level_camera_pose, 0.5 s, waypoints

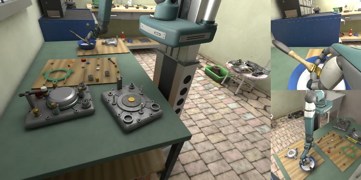R -390 396 1178, -72 69 -8, -12 -1 99, 12, tips 16 27 108, 19 63 109, 6 45 62. Base. Camera 1251, 3 59 81, 100 -6 0
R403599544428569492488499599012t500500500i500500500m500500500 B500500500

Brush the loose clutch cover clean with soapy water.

R403599544428569492488499599000t501511493i501486492
